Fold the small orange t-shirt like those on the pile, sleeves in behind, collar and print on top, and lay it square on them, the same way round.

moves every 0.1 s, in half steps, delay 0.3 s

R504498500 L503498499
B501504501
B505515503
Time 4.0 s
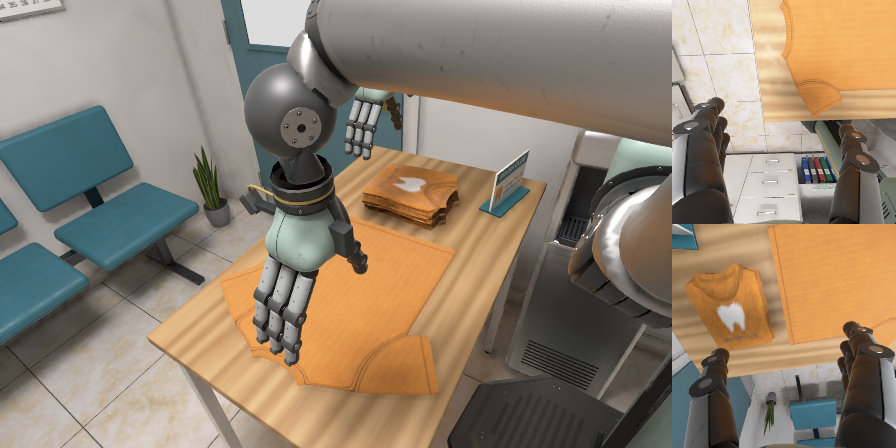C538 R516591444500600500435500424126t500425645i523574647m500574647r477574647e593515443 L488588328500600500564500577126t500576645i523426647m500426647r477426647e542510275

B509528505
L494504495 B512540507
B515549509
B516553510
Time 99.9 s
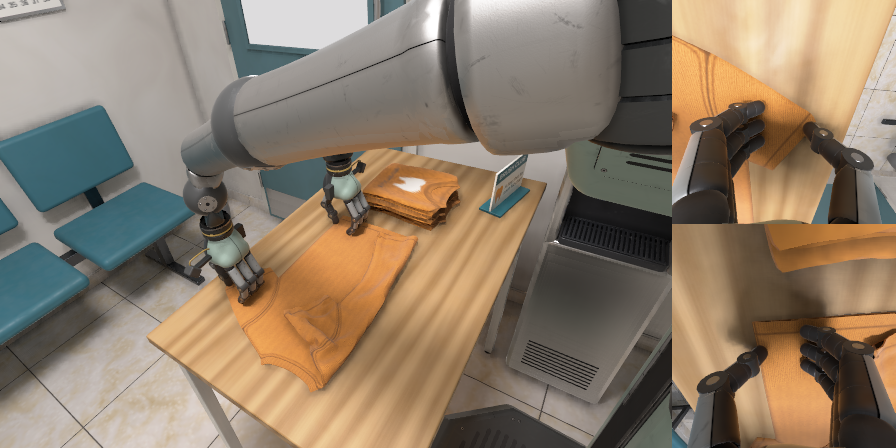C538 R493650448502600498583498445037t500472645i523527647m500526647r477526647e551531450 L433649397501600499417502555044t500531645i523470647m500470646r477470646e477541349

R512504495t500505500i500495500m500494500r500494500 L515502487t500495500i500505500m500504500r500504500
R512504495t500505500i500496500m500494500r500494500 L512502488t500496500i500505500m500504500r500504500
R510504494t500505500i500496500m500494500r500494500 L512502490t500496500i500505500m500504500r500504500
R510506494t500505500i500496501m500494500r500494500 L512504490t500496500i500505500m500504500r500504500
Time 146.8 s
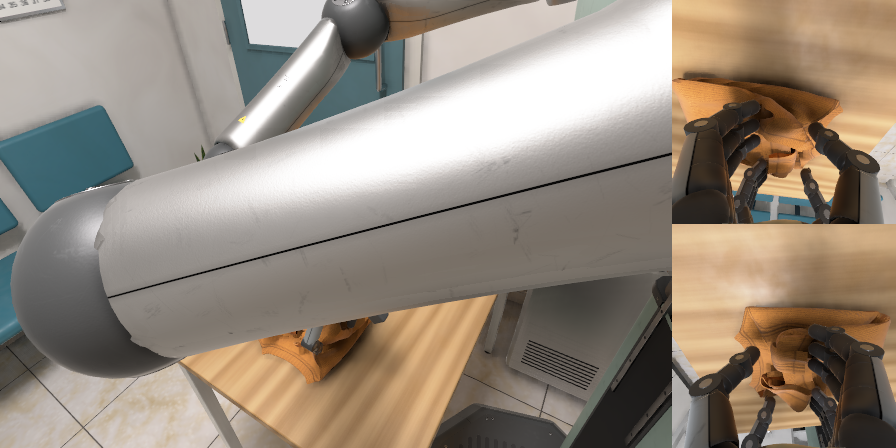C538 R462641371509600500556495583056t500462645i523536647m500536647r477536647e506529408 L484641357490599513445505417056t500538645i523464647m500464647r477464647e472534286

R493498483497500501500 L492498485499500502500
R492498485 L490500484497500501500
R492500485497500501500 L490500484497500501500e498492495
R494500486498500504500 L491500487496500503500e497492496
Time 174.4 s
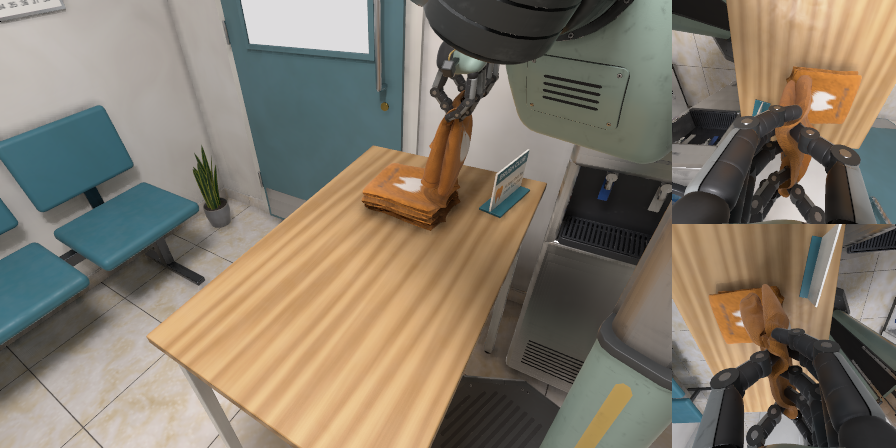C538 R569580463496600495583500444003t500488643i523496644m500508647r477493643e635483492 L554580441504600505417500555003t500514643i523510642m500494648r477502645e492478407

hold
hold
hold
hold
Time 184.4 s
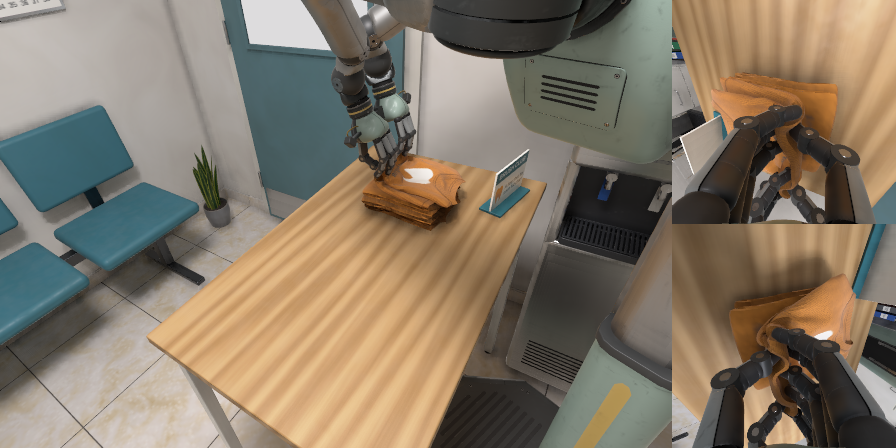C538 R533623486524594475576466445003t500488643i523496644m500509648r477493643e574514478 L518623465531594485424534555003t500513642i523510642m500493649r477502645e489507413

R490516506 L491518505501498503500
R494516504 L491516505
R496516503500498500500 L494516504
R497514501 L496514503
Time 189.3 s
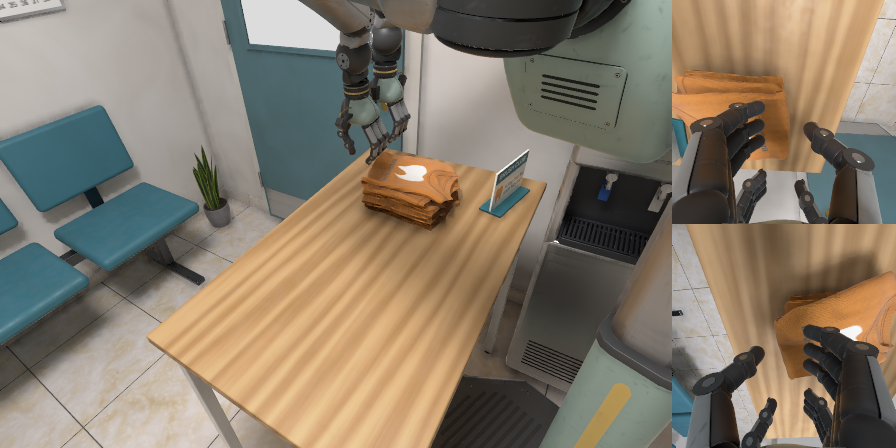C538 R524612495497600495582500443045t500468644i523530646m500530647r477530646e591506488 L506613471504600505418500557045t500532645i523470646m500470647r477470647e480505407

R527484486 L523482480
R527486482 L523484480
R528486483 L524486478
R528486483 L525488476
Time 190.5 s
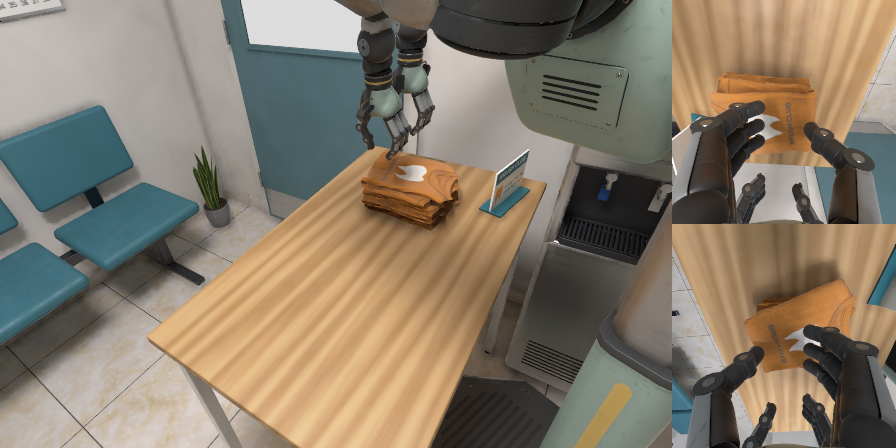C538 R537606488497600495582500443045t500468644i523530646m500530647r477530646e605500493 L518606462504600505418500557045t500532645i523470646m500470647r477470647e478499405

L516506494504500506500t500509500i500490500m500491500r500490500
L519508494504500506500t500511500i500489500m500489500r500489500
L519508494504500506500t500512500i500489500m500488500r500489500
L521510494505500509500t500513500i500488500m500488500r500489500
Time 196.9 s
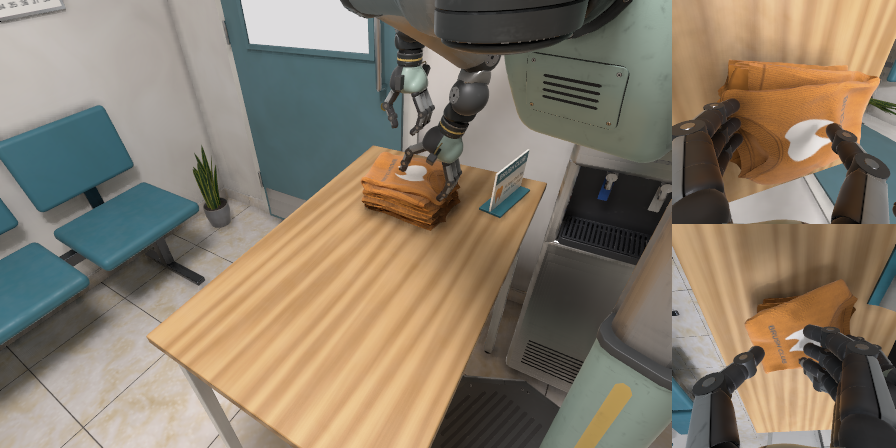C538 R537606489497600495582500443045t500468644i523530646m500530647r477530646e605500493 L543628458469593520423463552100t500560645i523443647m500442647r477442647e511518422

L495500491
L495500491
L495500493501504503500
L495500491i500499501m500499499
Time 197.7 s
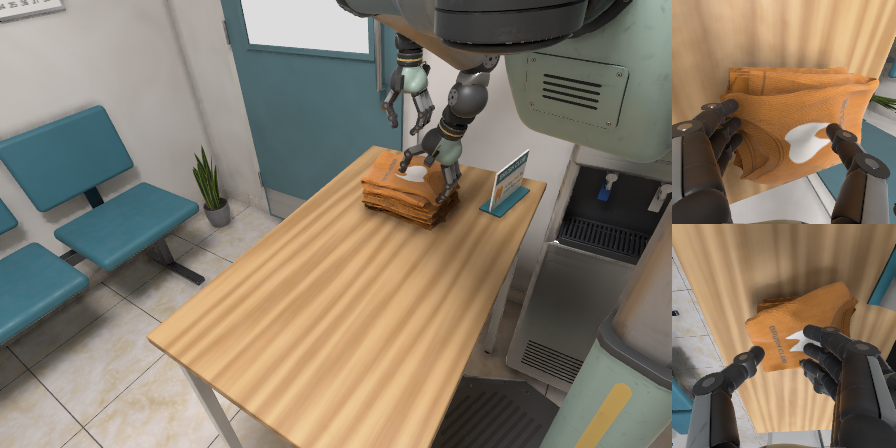C538 R537606489497600495582500443045t500468644i523530646m500530647r477530646e605500493 L542629456470593522425463555099t500560645i523441646m500443647r477442647e509518422

L497500492
L497502492
L496500494501502503500
L496500494
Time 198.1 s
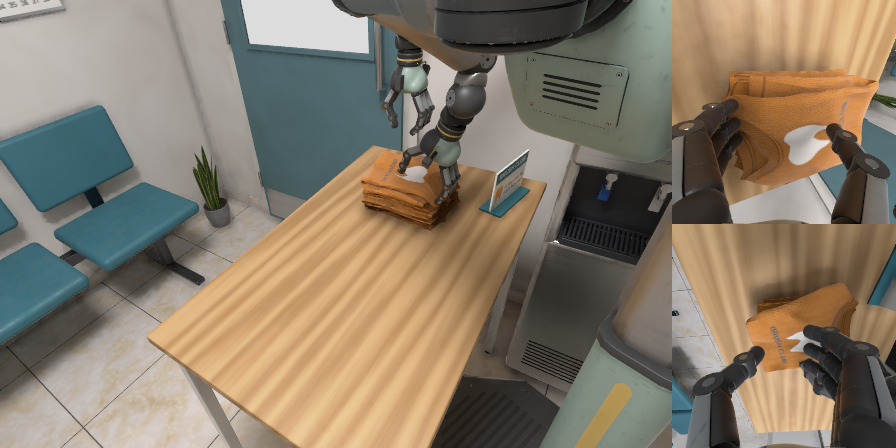C538 R537606489497600495582500443045t500468644i523530646m500530647r477530646e605500493 L541629455471593522426464556100t500560645i523441647m500442646r477442647e508517421

hold
L497500496500502500500i500500499m500500501
hold
L499500497
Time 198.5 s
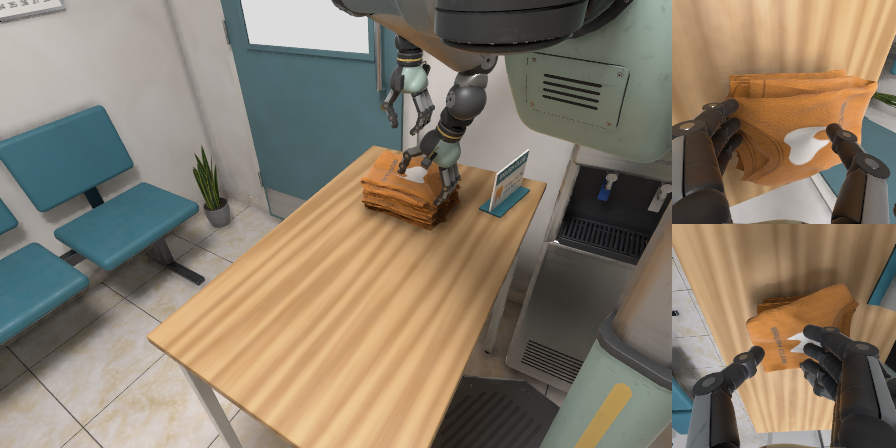C538 R537606489497600495582500443045t500468644i523530646m500530647r477530646e605500493 L541629455471593523427463557100t500560645i523441647m500442646r477442647e508517421

hold
Li500501501
hold
L499502497
hold
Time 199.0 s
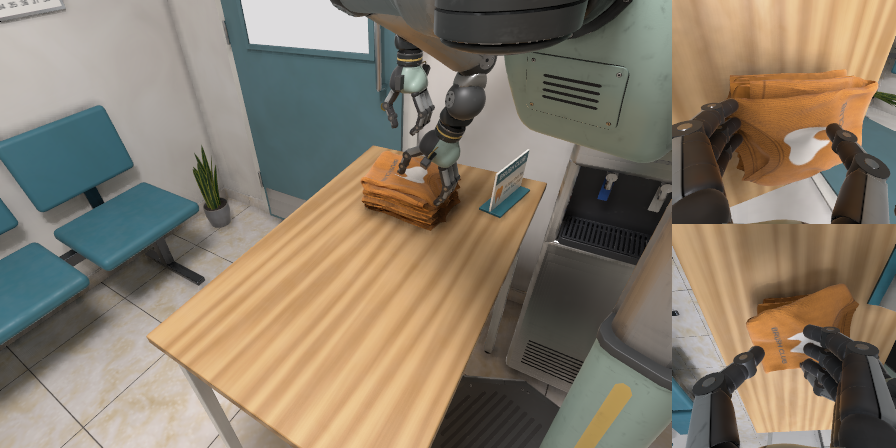C538 R537606488497600495582500443045t500468644i523530646m500530647r477530646e605500493 L541629455471593522427463558100t500560645i523442646m500442647r477442647e507517421

hold
Lm500499500
L497500496m500499499
L496502494
L496502494502502501500
L496500494
L495500493
L495502493501502503500
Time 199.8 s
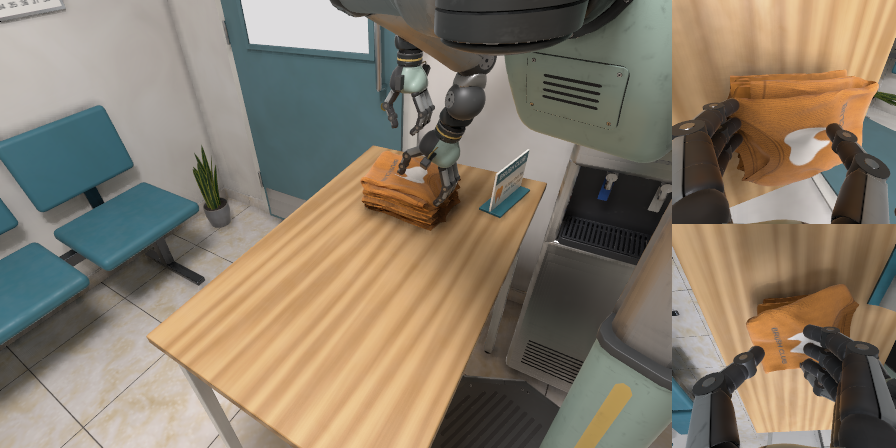C538 R537606489497600495582500443045t500468644i523530646m500530647r477530646e605500493 L541629454471593522427464558100t500560645i523442647m500442646r477442647e507517421

L496502494
L495502491502502501500
L495502491502504501500i500499500m500499501
L495500491
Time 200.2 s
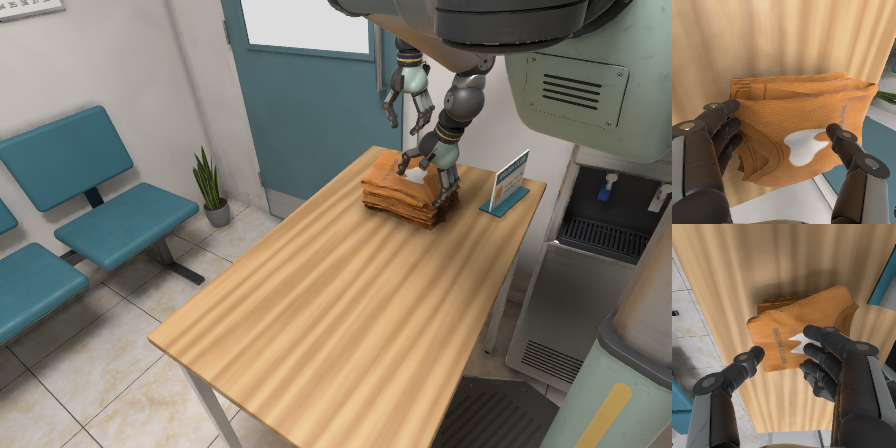C538 R537606489497600495582500443045t500468644i523530646m500530647r477530646e605500493 L540629454471593523428463558100t500560645i523443647m500442646r477442647e506517421

L495502493
L495502493m500498500
hold
L496502494501502503500
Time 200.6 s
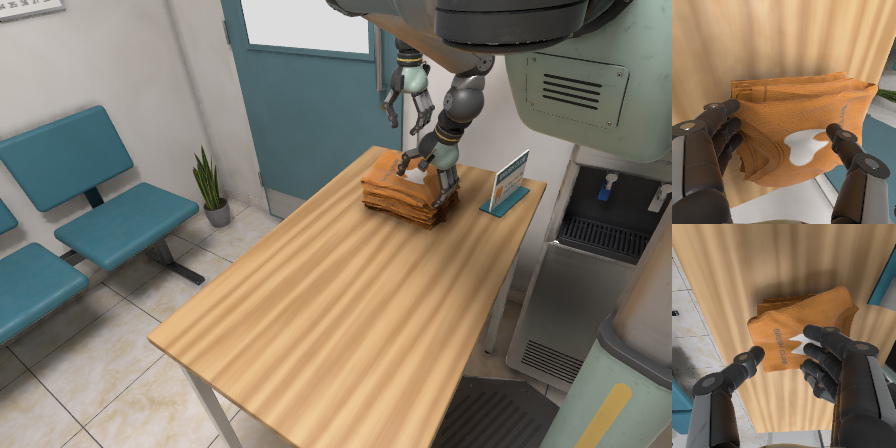C538 R537606489497600495582500443045t500468644i523530646m500530647r477530646e605500493 L540629453472593524428463559100t500560645i523443647m500443647r477442647e505517420

Li500499500
hold
hold
Lm500497500
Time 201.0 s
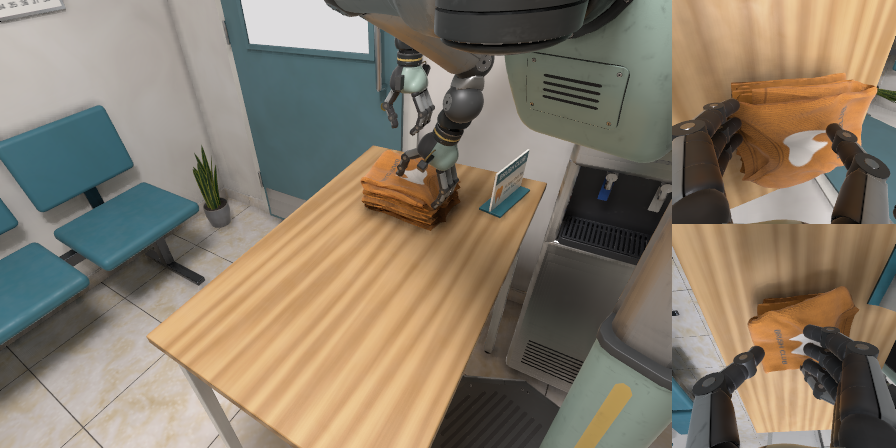C538 R537606489497600495582500443045t500468644i523530646m500530647r477530646e605500493 L539629452472593524429463560100t500560645i523442647m500443647r477442647e505517420

hold
Li500499500
Rt500498500i500502500m500502500r500502500 Lt500502500i500497499m500495499r500498500
R499494497t500495500i500505500m500505500r500506500 L497492496t500505500i500493499m500491499r500495500
R499490497t500491500i500509500m500509500r500509500 L498480495t500508500i500488499m500486499r500491500
R500488496t500489500i500511500m500511500r500511500 L500470496t500510500m500485499r500490500
R502488496t500488500i500512500m500511500r500512500 L501466498500500500500t500509501i500491501m500493501r500490500
R503488499t500488500i500512500m500511500r500512500 L498468499497498496500t500509500i500495501m500497501r500493500
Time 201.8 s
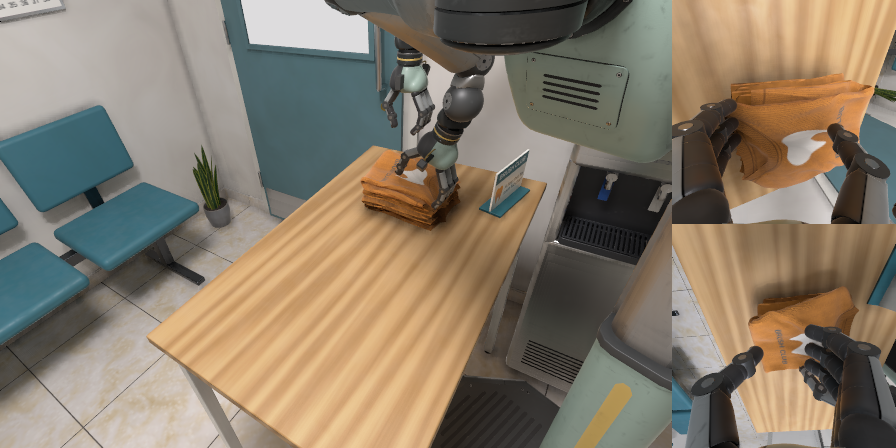C538 R537605489497600495582500443050t500466644i523533646m500533647r477533647e605500493 L539628452472593524429463560108t500563645i523438646m500437646r477439647e505516420

R503486499t500487500i500512500m500512500r500512500 L496470498495496496500t500505500
R504486497t500487500i500511500m500512500r500512500 L493470496495496496500
R505486498t500487500i500511500m500512500r500511500 L491470496495496493500
R510486498t500489500i500511500m500511500r500511500 L490472493495494493500
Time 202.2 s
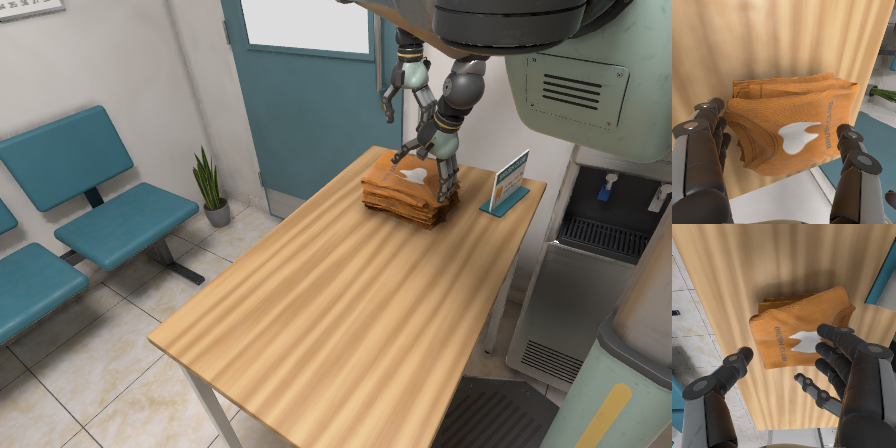C538 R537603489497600495582500443076t500453645i523547646m500546647r477547647e606499493 L539621452473594522428465560126t500574645i523426647m500426647r477427647e503512420

R510486498t500488500i500512500m500511500r500511500 L490472493495494493500
R511484501t500488500i500512500m500511500r500510500 L487472494495494493500
R511484501t500488500i500507500r500507500 L484472492495494493500
R510484498t500493501i500507500m500507500r500507500 L482472491495494493500
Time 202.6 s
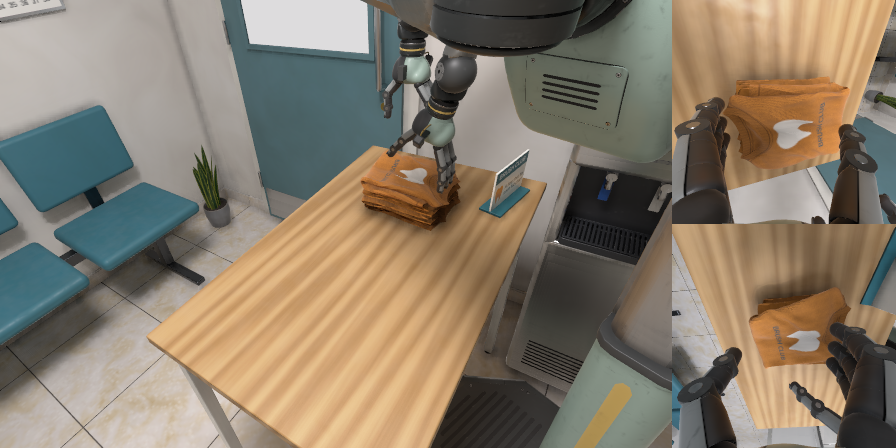C538 R539600489497600495582500443104t500439645i523561647m500561647r477561647e608497493 L537615451477596518424471558126t500575645i523426647m500426647r477426647e498508418

R510484498r500505500 L484472492493494492500e477466484
R509484500t500497500 L484472492494496490500e481456484
R507482499 L484472492494500490500e477462480
R505482498 L482472491494500490500e471476477
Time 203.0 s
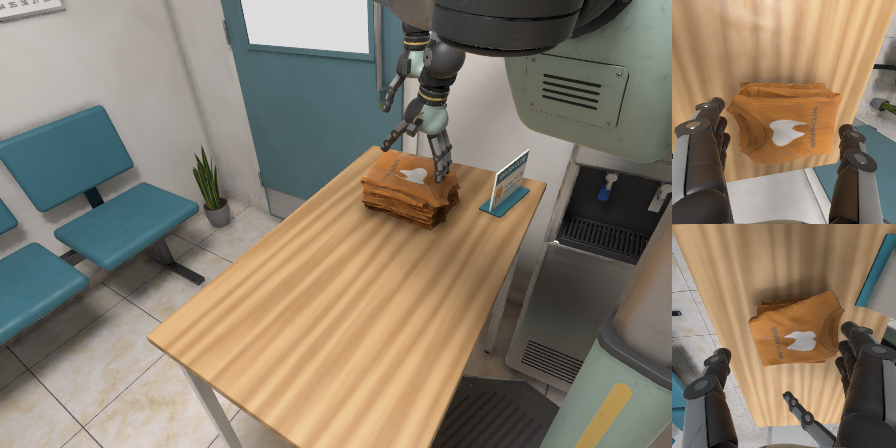C538 R541597489497600495582500443126t500426645i523573647m500573647r477572647e611495493 L534609450482597513420478556126t500575645i523426647m500426647r477426647e491504414

R507484499 L480474490495500493500e468490478
R506484501 L480474490495500493500e470492479
R507486499 L482478491495500491500e473490478
R505486498 L481480493495500491500
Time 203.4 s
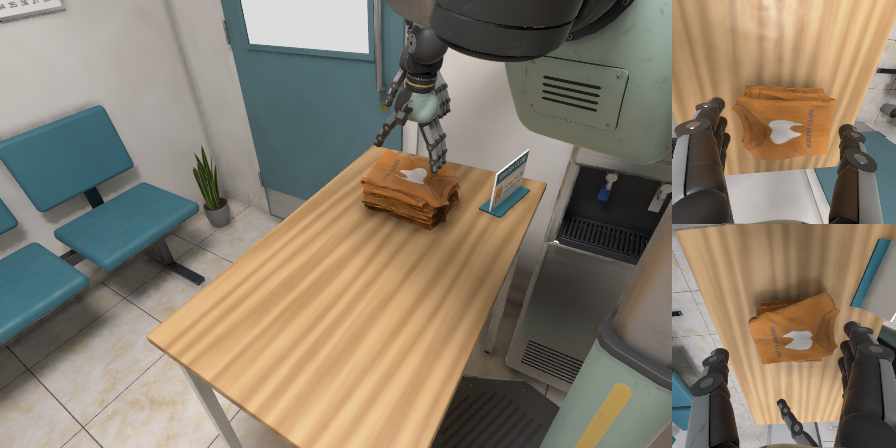C538 R543593490497600495582500443126t500424645i523574647m500574647r477574647e613494494 L530603448488599508418486556126t500575645i523426647m500426647r477426647e486496410

R505486498 L481478493495500493500
R505486498 L482480491495500493500
R505488498 L482484491496500494500
R504490497 L484486492497500496500
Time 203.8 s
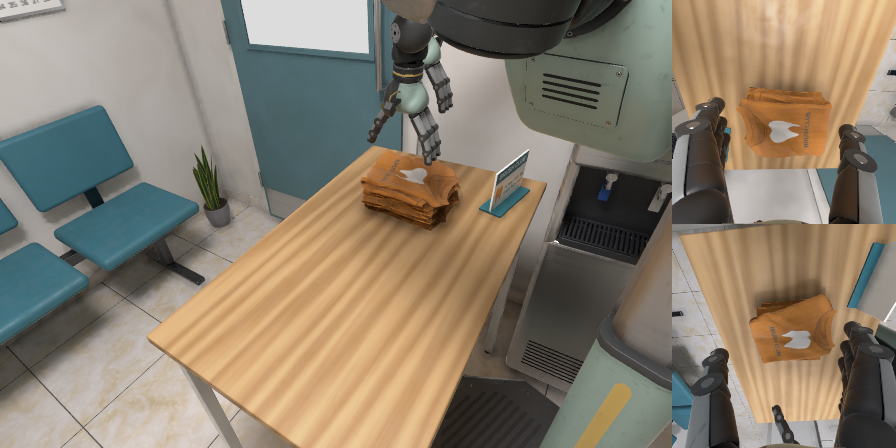C538 R544590490497600495582500443126t500424645i523574647m500574647r477574647e615492494 L526598447494600504418493556126t500575645i523426647m500426647r477426647e480493405

R504490497 L487486494497500496500
L491492496
L497496496
R501498498
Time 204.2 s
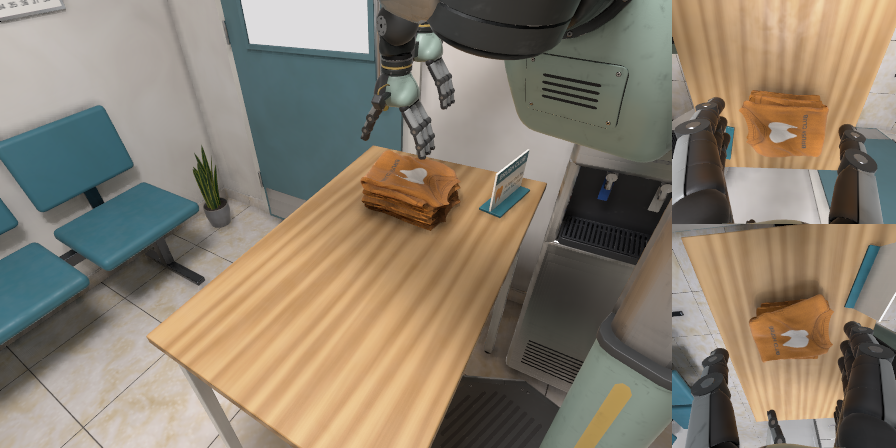C538 R545588490497600495582500443126t500424645i523574647m500574647r477574647e616490493 L523595446498600501417498556126t500575645i523426647m500426647r477426647e476492401

hold
hold
hold
hold
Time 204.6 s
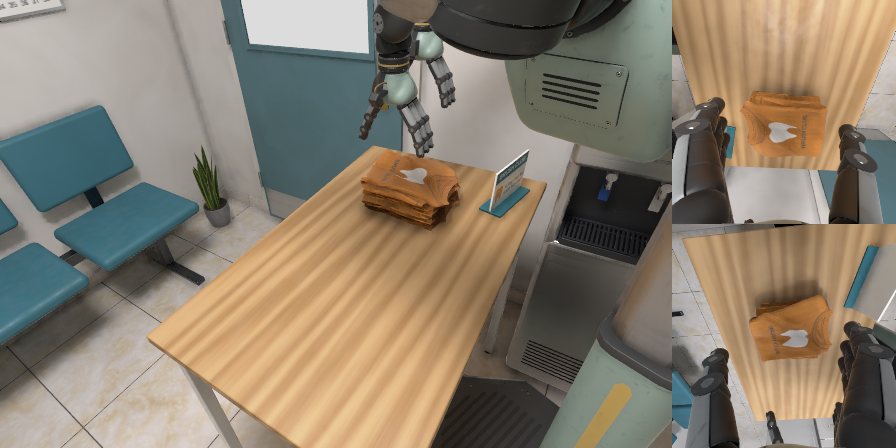C538 R545588491497600495582500443126t500424645i523574647m500574647r477574647e616490493 L522594445499600500417499556126t500575645i523426647m500426647r477426647e475491400

hold
hold
hold
hold
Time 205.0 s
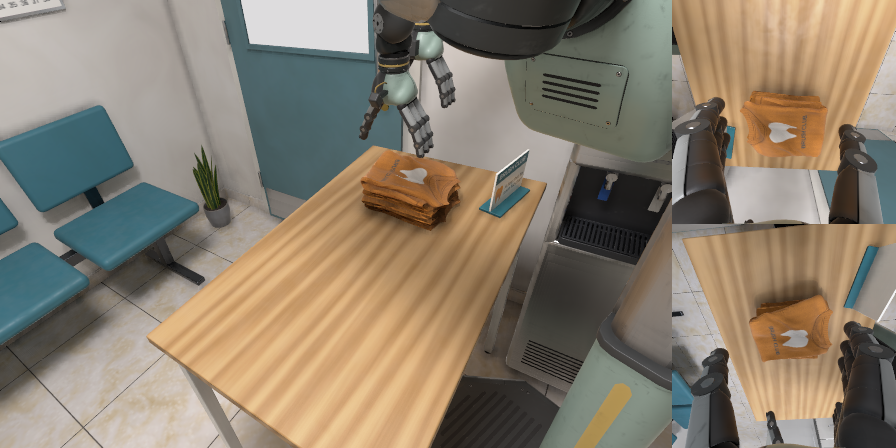C538 R545588491497600495582500443126t500424645i523574647m500574647r477574647e617490493 L522594445499600500417499556126t500575645i523426647m500426647r477426647e475491400

done
